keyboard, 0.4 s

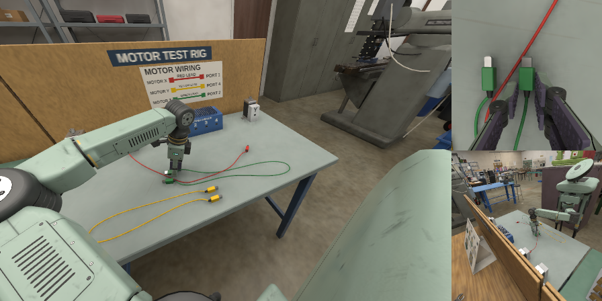R -202 438 430, -25 97 -1, -12 -2 99, 21. Base. Camera 1340, 0 62 78, 100 0 0

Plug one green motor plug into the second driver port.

> r1 k1 j4
